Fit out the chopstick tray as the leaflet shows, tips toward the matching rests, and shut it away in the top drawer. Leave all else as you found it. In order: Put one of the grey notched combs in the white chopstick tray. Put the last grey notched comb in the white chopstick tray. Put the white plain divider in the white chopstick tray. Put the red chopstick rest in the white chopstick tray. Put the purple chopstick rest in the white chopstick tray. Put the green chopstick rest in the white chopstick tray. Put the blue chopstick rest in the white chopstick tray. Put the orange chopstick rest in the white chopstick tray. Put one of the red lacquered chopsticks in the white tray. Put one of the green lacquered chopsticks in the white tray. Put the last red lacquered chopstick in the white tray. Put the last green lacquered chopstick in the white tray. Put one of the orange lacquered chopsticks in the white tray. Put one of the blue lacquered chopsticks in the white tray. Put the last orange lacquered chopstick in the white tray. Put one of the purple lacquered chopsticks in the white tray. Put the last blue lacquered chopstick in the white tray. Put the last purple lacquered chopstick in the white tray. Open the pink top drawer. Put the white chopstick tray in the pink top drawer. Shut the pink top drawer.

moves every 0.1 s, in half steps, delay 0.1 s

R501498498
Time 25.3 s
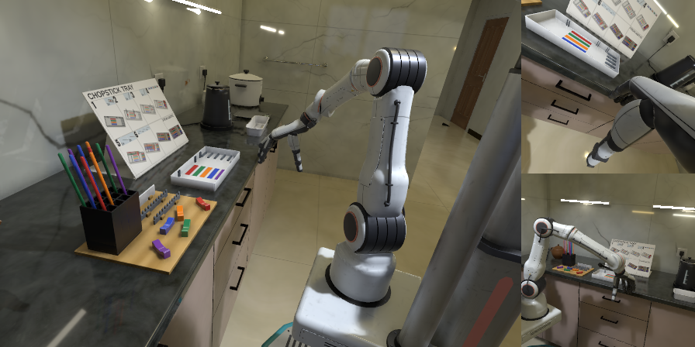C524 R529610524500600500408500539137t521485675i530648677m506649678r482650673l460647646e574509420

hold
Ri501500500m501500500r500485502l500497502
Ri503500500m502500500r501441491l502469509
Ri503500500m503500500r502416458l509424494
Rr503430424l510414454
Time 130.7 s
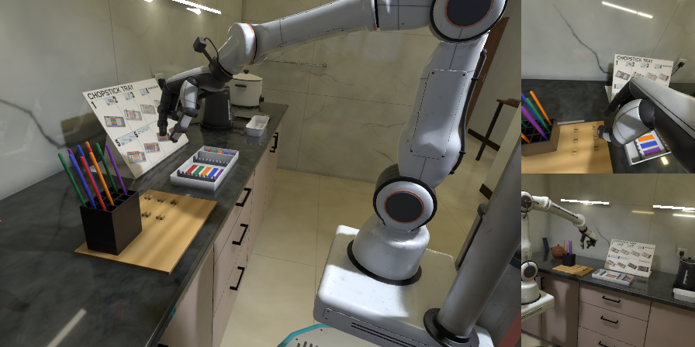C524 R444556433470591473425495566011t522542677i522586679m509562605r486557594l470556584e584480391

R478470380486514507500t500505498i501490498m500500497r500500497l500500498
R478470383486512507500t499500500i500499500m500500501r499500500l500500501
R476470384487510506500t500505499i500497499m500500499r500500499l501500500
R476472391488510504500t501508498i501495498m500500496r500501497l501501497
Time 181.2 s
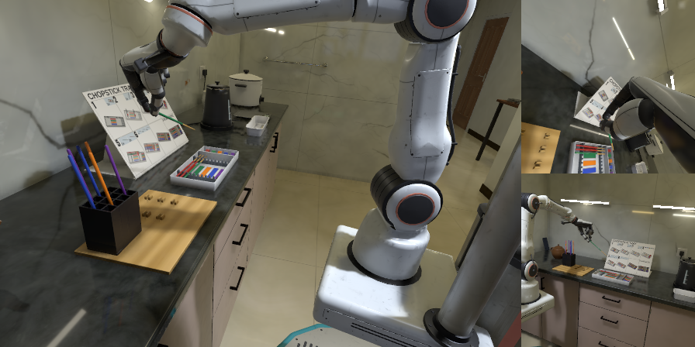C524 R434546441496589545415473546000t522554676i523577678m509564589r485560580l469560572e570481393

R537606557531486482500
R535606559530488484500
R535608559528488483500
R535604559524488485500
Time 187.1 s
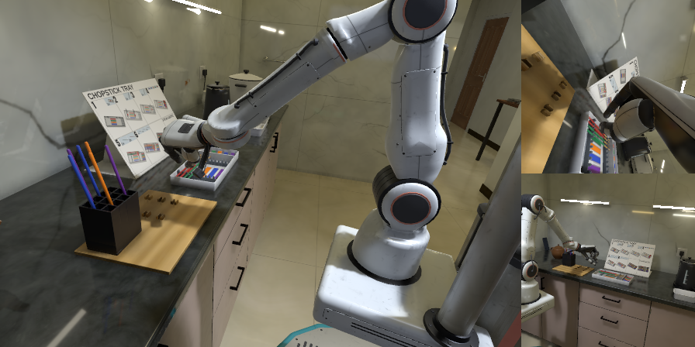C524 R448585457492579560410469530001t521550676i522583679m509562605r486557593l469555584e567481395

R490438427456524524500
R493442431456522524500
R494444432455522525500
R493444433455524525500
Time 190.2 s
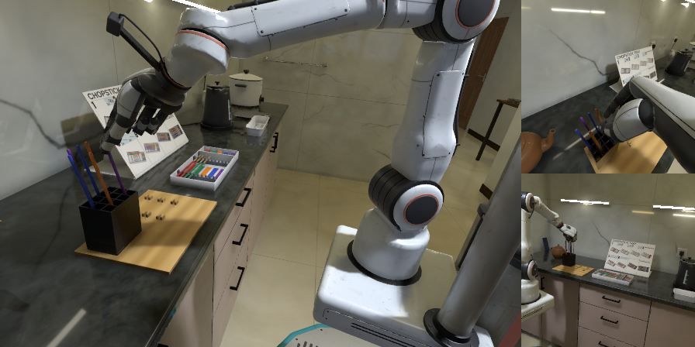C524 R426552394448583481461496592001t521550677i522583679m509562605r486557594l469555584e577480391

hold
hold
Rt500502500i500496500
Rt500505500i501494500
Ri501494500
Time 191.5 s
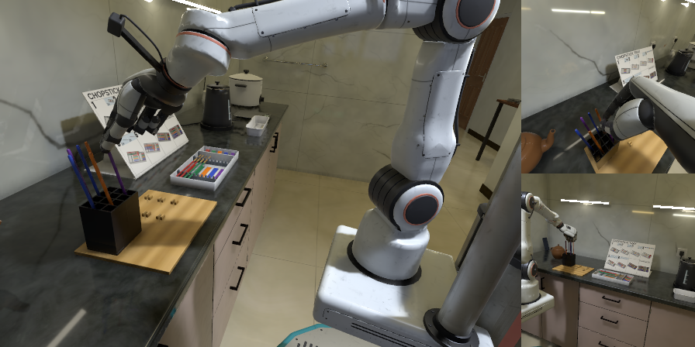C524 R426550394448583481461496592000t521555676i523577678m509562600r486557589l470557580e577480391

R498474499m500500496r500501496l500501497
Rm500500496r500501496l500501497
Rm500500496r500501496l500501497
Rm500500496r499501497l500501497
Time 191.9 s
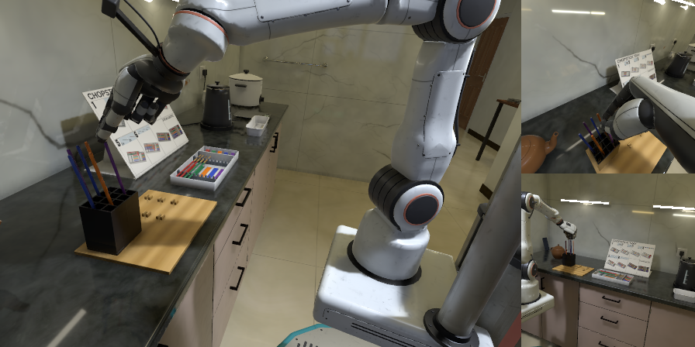C524 R426545393448583481461496592000t521554677i523577679m509562595r486558584l470558576e577480391

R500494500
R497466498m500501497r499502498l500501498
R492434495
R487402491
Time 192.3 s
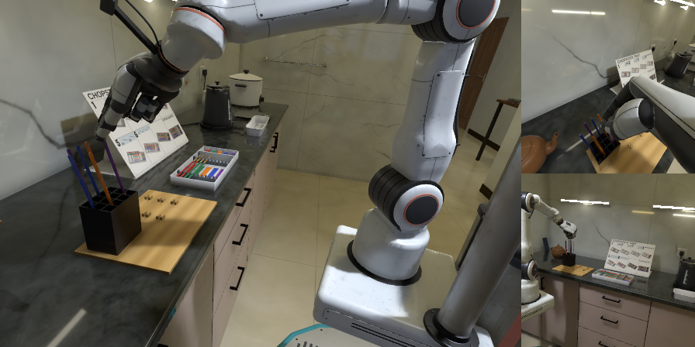C524 R425543393448583481461496592000t521554677i523577679m509563590r486559581l469559573e577480391

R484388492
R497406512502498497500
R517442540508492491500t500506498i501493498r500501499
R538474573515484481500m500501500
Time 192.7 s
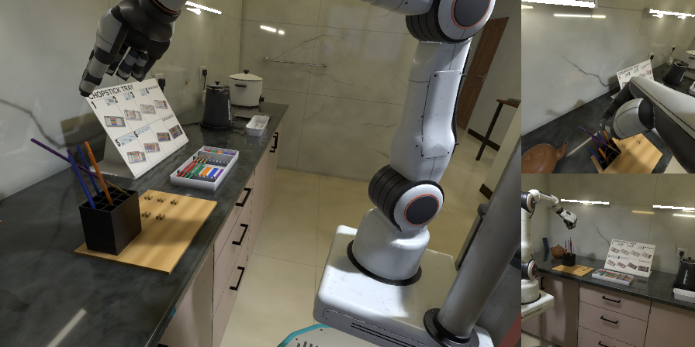C524 R423522392449584481460496592000t522556676i524574678m509563589r485560580l469560572e575480390

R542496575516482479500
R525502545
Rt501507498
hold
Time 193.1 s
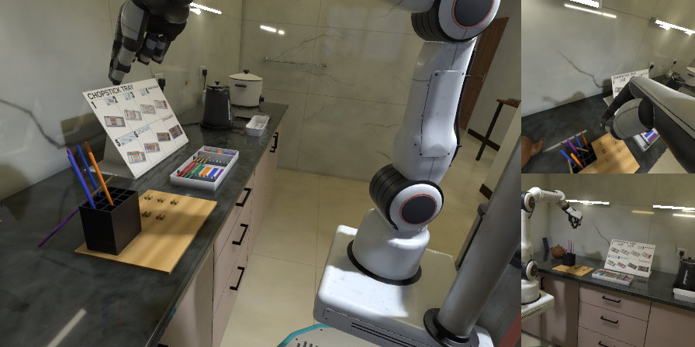C524 R430520405461591484450493586000t521556676i524573678m509564589r486561579l469560572e578480391

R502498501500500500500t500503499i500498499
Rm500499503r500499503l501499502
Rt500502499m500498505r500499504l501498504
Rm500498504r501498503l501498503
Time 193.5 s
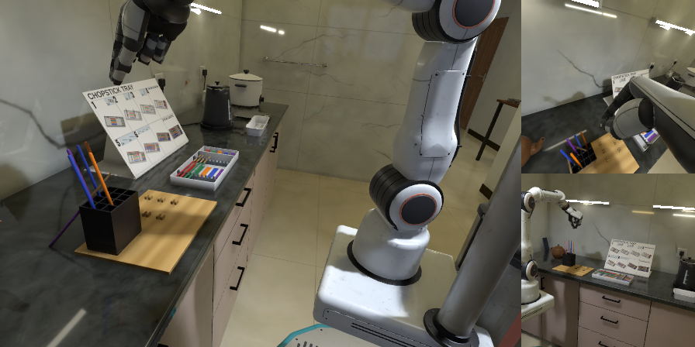C524 R430519405461591484450493586000t521556676i523574678m509564589r486560580l469560572e578480391

Rt500501500i500499500m500499504r500499503l501498503
Rt500497500i499505500m500499507r500501505l501497504
Rt500494501i499511501m500500506r500499505l500498508
Rt500493501i499512501m500500503r500499503
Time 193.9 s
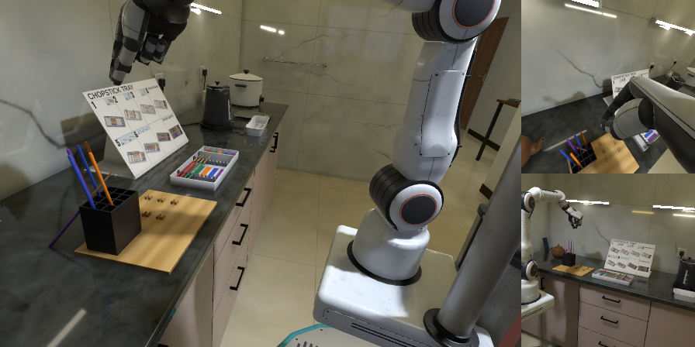C524 R430520405461591484450493586000t521555676i523575678m509562596r486559585l470556577e578480391

Rt500495500i499507500m500500503r500500503l500501504
Rt500498500m500500503r500500503l501500502
Rm500500503r499500503
R503500499t500501500i500499500m500500504r500498504
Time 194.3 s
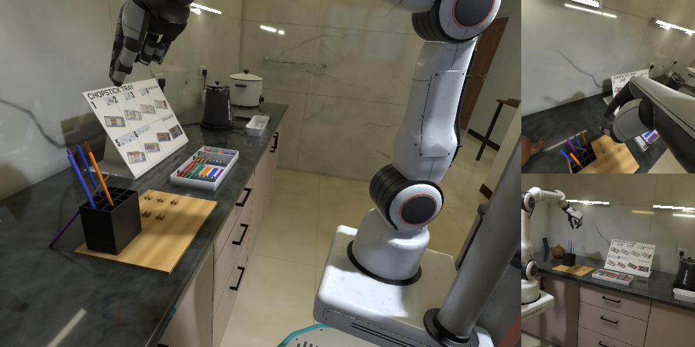C524 R430520405461591484450493586004t521549676i522585678m509562602r486559590l469556584e578480391

R509518487498502503500t500503499i500498499m500500503r500499502
R518546469496506507500t500501500i499500500r500499502
R525572452492510512500t500501500i500499500
R531592439487512516500t501504499i501496499m500500498r500500498l500501498
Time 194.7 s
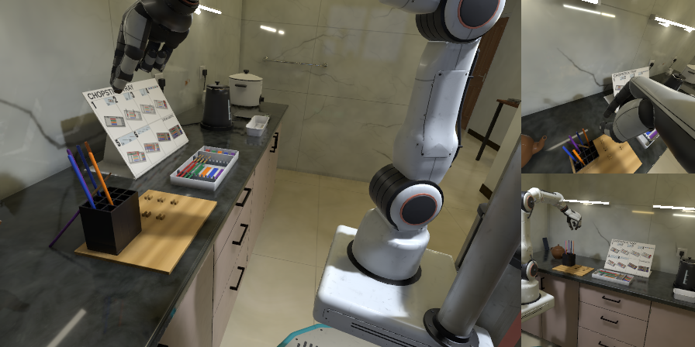C524 R431524402459590484452494588001t521550676i522583678m509562605r486557593l470555585e581480391

R529588440488510514500t501507498i501493498m500499495r500500496l501500496
R525570452491508511500t500499500i500501500m500500501r500500501l500500501
R516540472494506506500t499500500i500501500m500500501r500500501l500500501
R508514491t500503499i500498499m500501497r500501497l500501498
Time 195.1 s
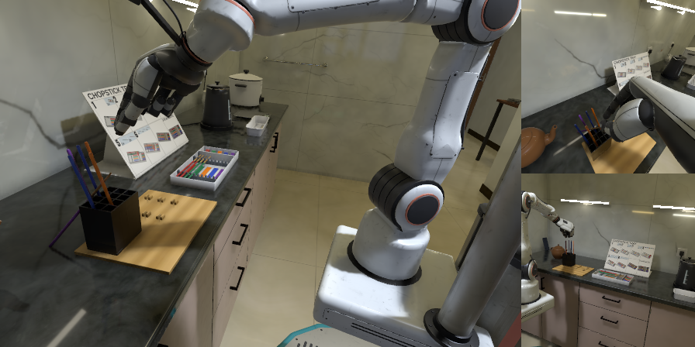C524 R436542389448583481460495591000t522555675i523579677m509561602r486557591l470555582e587480392

Rm500500495r500500496l501501496
Rm500500495r500500496l502501496
R499500502t500501500m500500496r500500496l501501497
R483502493m500500496r500501496l501501497
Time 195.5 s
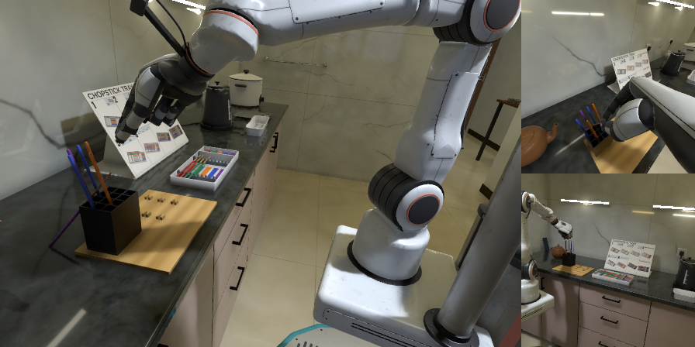C524 R437544388447583481461496592000t522557674i523577676m509562600r486557589l470556580e588480393

R459506483m500500496r500501496l500501497
R444512476m500500496r499501496l500501497
R446516477t500501500m500500496r499501496l500501497
R463518483m500500496r499501497l500501497
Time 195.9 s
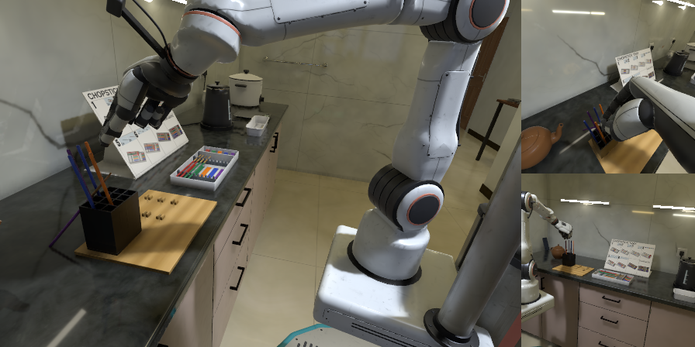C524 R429546385448583481461497592000t522557675i523577676m509563595r486558584l470558576e579480391

R487520494m500501496r500502497l500501497
R502522501i500499500r500502498
R507522504t500494502i499508503m500500502r500501502l500499502
R505516503t500496502i499506502m499498515r500497514l501496512
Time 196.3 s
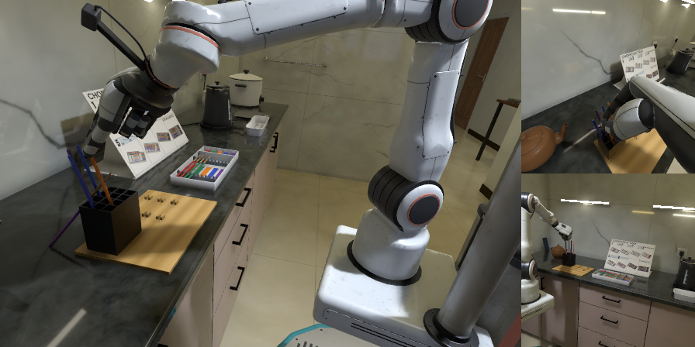C524 R424551382448583481461497592000t522557675i523577676m509564590r486560580l469559572e573480389

Rt500501500i500501500m499498512r500498511l501497510
Rt500498500i500499500m499500509r500499507
Rt499500500i500501500m500501504r500500503l501500503
Rt499503501i500498501
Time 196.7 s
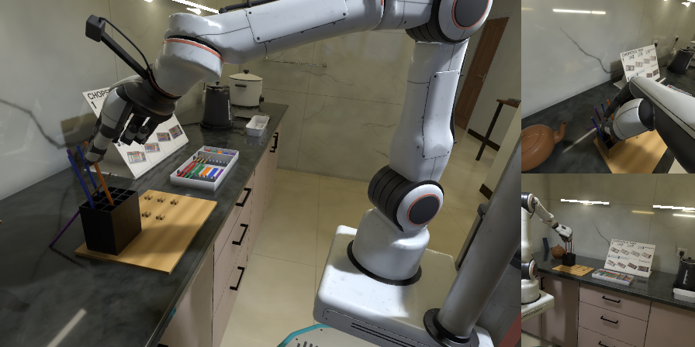C524 R424553383448583481461496592000t522554676i523581677m509562603r486557592l470556583e573480389

Rt500503501
Rt500505500i500496500
Rt500502499i500498499
Rt501506498i501495498m500500498r500500498l500500498
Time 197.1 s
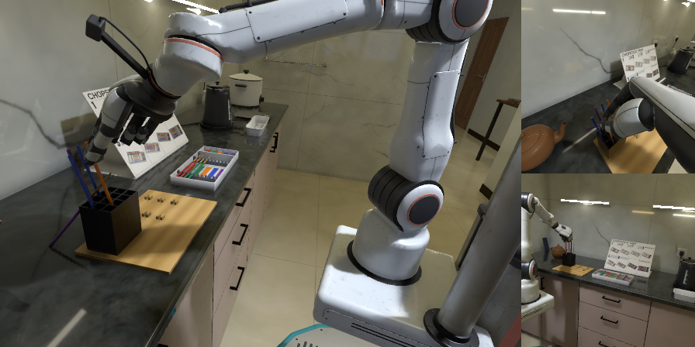C524 R424553383448583481461496592000t521555677i523581679m509562606r486557594l470555585e573480389

Rt501508497i501492497m500499495r500500496l500500496
R502492501r500500496l501500496
R500480500m500500495r500500496l501501496
R497468498m500500495r500500496l501501496
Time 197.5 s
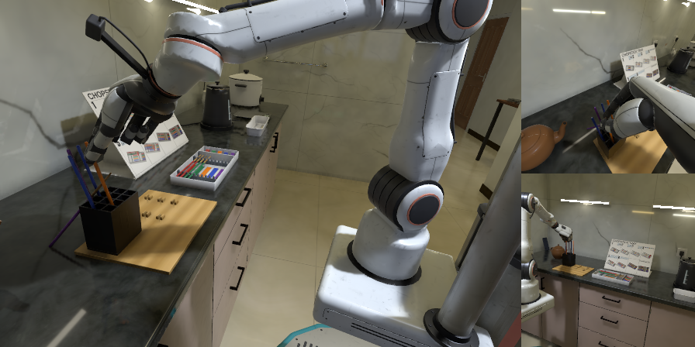C524 R424552383448583481461496592000t521557676i523580678m509562602r486557590l470556581e573480389

R495460497r500500496
R497470498m500500496r500501496l500501497
Rm500500496r500501496l500501497
R502498501
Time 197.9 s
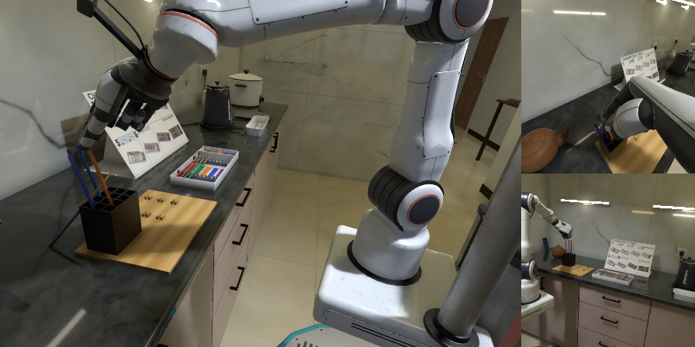C524 R423546382448583481461496592000t521557676i523580678m509562597r486557586l470557577e573480389

Rm500500496r499501496l500501497
hold
Rm500501496r499502498l500501498
hold
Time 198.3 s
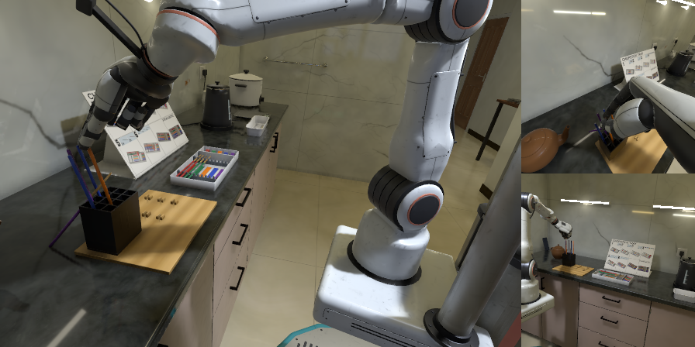C524 R423546382448583481461496592000t521557676i523580678m509562592r486558581l469558573e573480389

R503496502m500501498r500502499l500501499
hold
hold
hold
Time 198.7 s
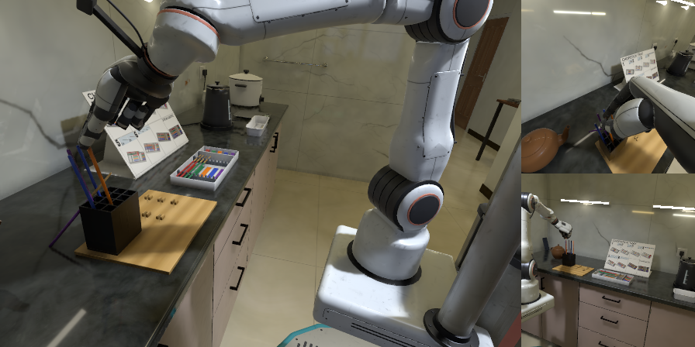C524 R423545382448583481461496592000t521557676i523580678m509564590r486560580l469560572e573480389

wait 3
R505512503t500506498i501494498r500501500
R507528504t500505499i501495499m500500501r500500501l501499501
R508534505t500504499i501496499m500499503r500500502l501499502
R508530505t500503499i500497499
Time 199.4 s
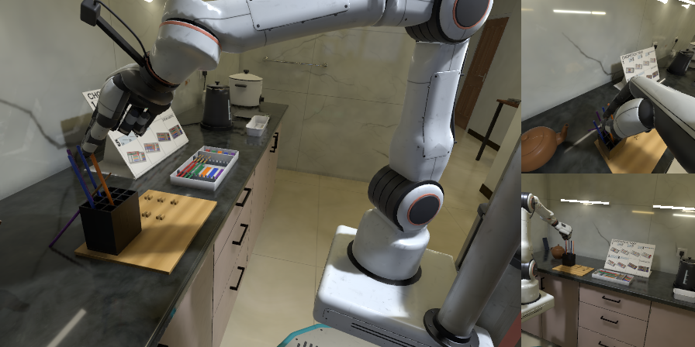C524 R424549382448583481461497592000t521556677i523580678m509564590r486560580l469559573e573480389

R507516504t500501499i500499499m500500499r500500499l500501500
R503504502t500499500i500500499l500501498
Rt500499500i500501500
Rt500498500i499502500l500500499
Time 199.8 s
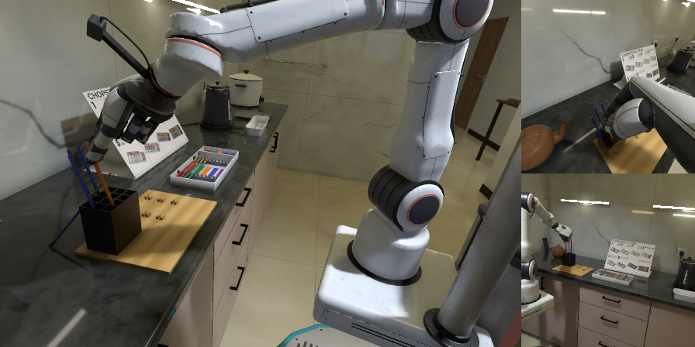C524 R425553383447583481461496592000t521555676i523580678m509564590r486560580l469560573e573480389

hold
Ri500501500
R503498502t500498500m500498504r500499502l500499502
Rt501502500i500499500m499498516r500497514l502496513
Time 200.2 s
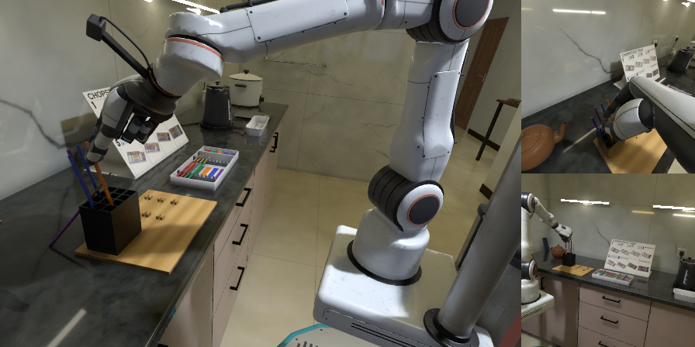C524 R425553383448583481461496592000t521553676i523582678m509563590r486560580l468559572e573480389

Rt501504500i500497500l502496512
hold
Rt500502500i500499500
Rt500501499m500500499r500500499l500501499
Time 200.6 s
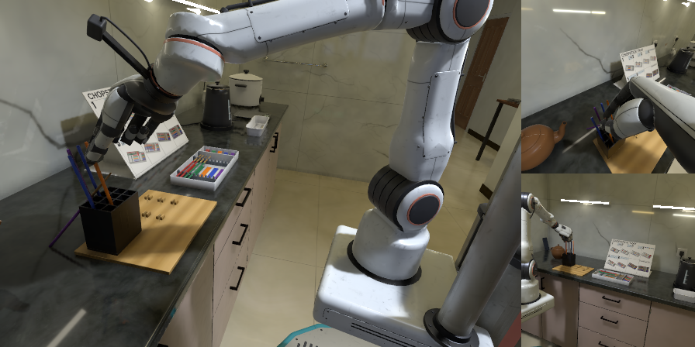C524 R425553383448583481461496592000t521555677i523581678m508561606r486557594l470555584e574480389

Rm500500496r500501497l500501498
Rt500502499i500498499r500501496l500501497
Rm500500496
Rt500503500l501500498
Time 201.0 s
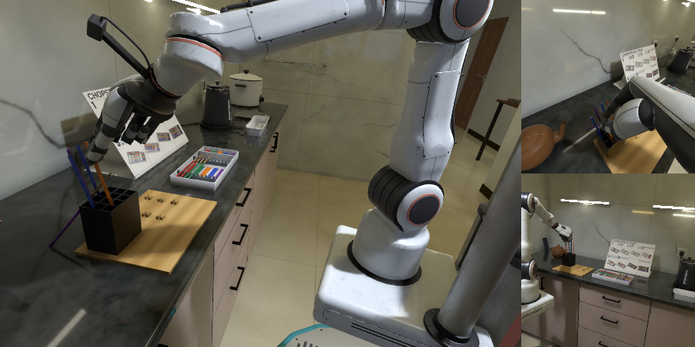C524 R425553383448583481461496592000t521555676i523580678m509562602r486558590l470556582e574480389

Rr500500499
hold
Rt501504499i501497500m500500499
Rt501507497i501493498m500500496r499501497l500501497
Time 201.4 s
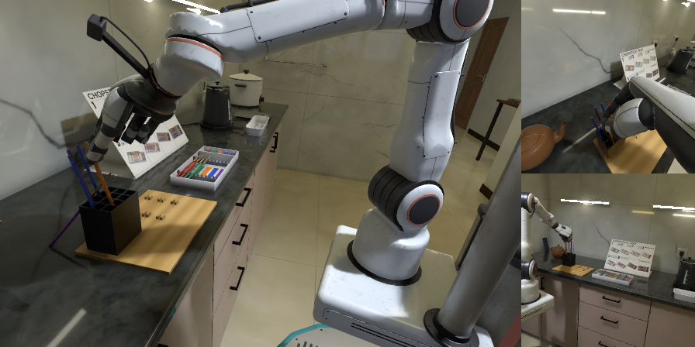C524 R425553383448583481461496592000t521556677i523580678m509562601r486558589l470556581e574480389

R503498502r499500496
Rt501507498i501492498m500500496r500501496l500501497
R502496501t501508498m500500496r500501496l500501497
R500488500i501494498m500500496r500501496l500501497
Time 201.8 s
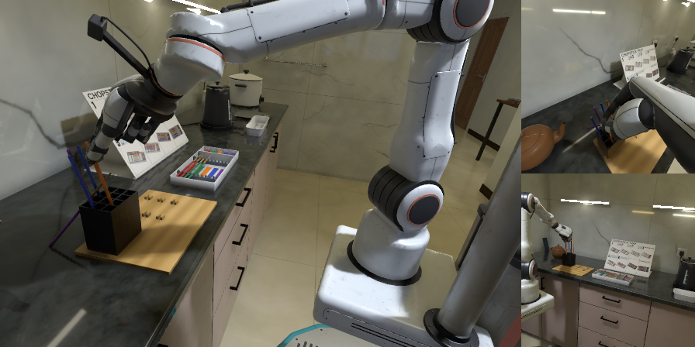C524 R425553383448583481461496592000t521556676i523579678m509562596r486558585l470557577e574480389

R498478499m500500496r500501496l500501497
R497466498m500500496r500501497l500501497
R497462498
R498474499i501493498m500501497r499502498
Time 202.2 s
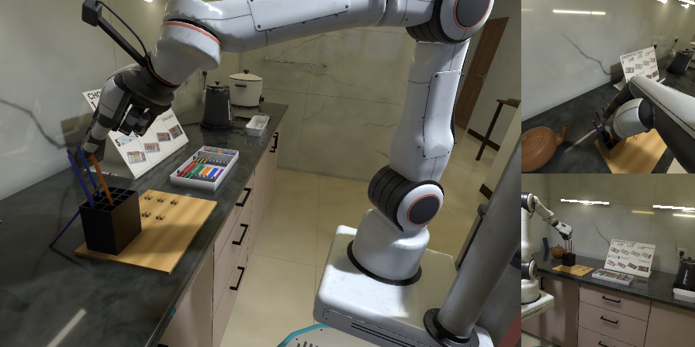C524 R424547382447583481461496592000t521556676i523579678m509563591r486559581l469559573e574480389

hold
hold
R496468499
R491432496
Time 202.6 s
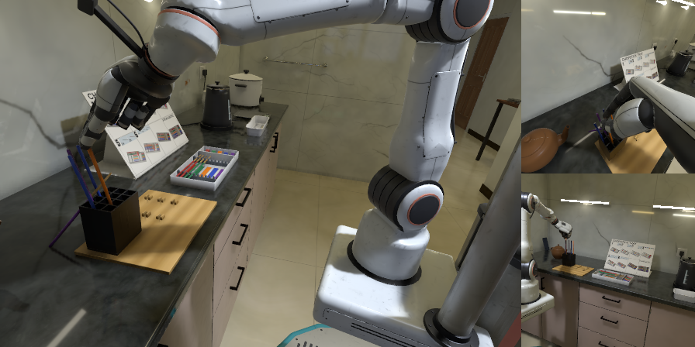C524 R424545382448583481461497592000t521556676i523579678m509564589r485561580l469559572e574480389

R487400491
R487390494
R507408512
R534440536501498498500
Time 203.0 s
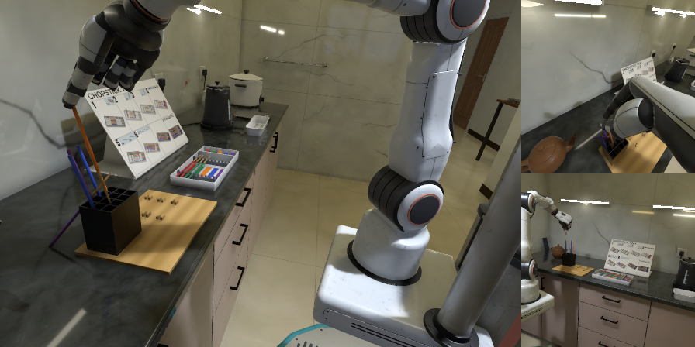C524 R421524380448583481461496592000t521556676i523579678m509564589r485561579l469559572e572480389

R551484564505496496500
R556524587513492492500
R544558593525486483500
R531574592534482477500
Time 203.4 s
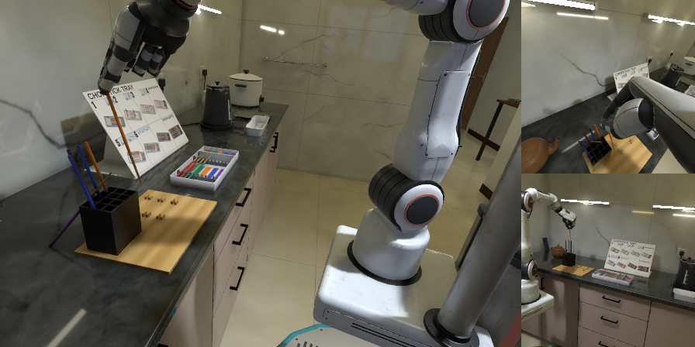C524 R431524395453587485456492590000t521556676i523579678m509564589r485561579l469559572e581480391

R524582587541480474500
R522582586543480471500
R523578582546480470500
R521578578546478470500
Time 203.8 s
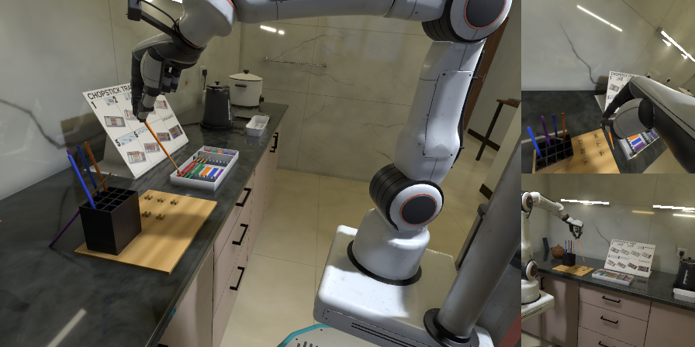C524 R437542416473596506439478576000t521556676i523579678m509564589r485561579l469559572e582480392

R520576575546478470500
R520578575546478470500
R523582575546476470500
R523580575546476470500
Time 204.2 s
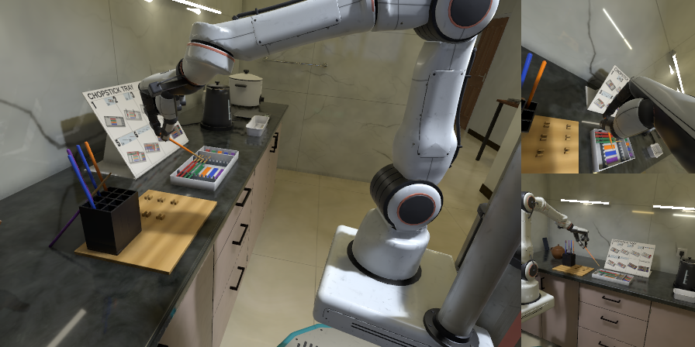C524 R442557432489594532424472558000t521556676i523579678m509564589r485561579l469559572e578480392

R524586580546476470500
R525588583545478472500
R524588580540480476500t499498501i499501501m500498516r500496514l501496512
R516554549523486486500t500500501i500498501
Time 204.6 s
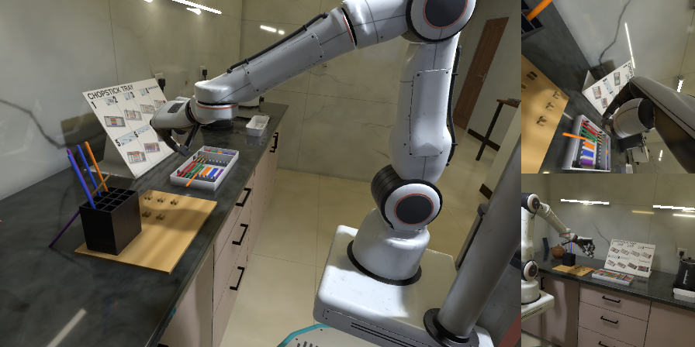C524 R448574451502580560409476535000t522559676i523577677m509564589r485561579l469559572e570481393

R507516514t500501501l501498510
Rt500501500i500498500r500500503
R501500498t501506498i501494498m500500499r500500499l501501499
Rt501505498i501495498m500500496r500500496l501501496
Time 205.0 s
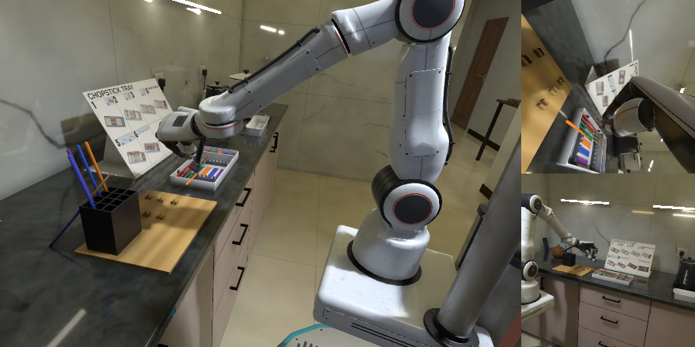C524 R449581457502573568406478527000t521558677i523577679m509561605r486557593l470556585e567481394

Rm500500497r500500497l501500497
R505504489496494495500t500502499i500498499m500500498r500500498
R509516472490484489500t500497500i500503500m500500501r500500501l500499501
R512524460485476483500t500491500i499507500m500500503r500500503l500500503
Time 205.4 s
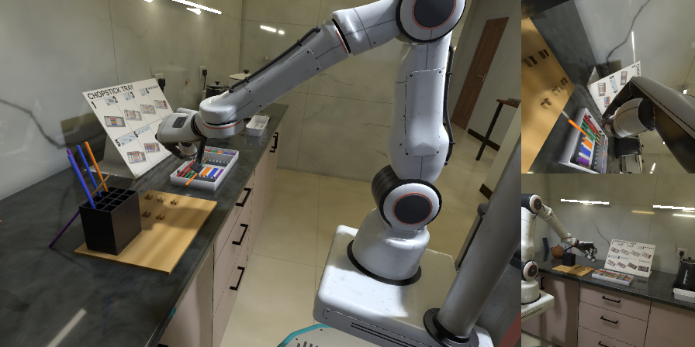C524 R450582456502574567405481524000t521558676i523576678m509562602r486557590l470556582e567481394

R513528454480472480500t500491500i499508500
R510524456482474481500m500500503r500500502
R507520464484478485500r500500501
R505512477489486491500
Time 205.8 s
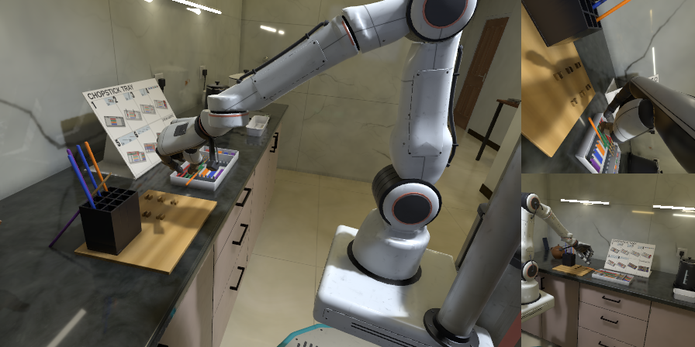C524 R452588446502581558400497506002t521549676i522584678m509562605r486557593l470556584e571480394

R504504491
hold
R500498500497500501500
hold
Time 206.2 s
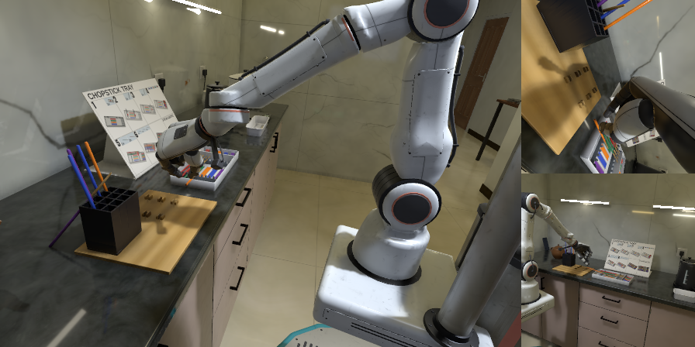C524 R452590443501583556400500502003t521549676i522584678m509562606r486557594l470556584e572480394

hold
R506514506t500501500i500499500
R507526512497500501500t500502500i500498500m500500499
R507528512m500500497r500501498l500500498
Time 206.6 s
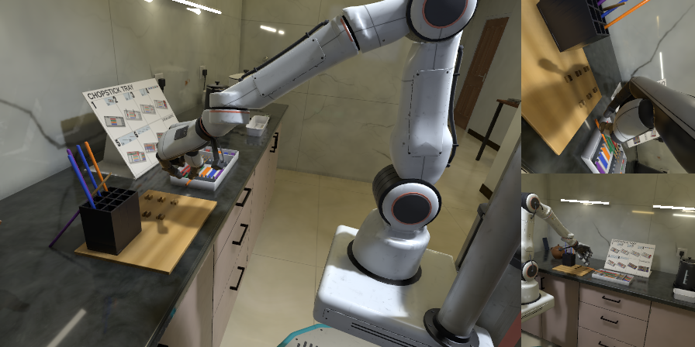C524 R453592444501584555400500502002t521549676i522583678m509562606r486557594l470556584e571480394

R505522508t500501500m500500499r500501500l500499500
R505520503t500502500i500498500m500500498r500500498l501500499
R502518501t500500501i500501500m500500502r500500501l501500501
Ri500501500
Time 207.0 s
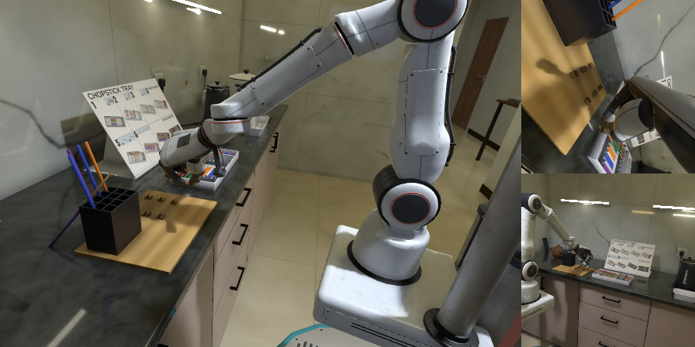C524 R453597445501584554400500502000t521551676i523581678m509562604r486557592l470556584e569481395

Rt500499500i500501500
Rr500500501
Rt500506499i500496500
Rt500505500
Ri501495500
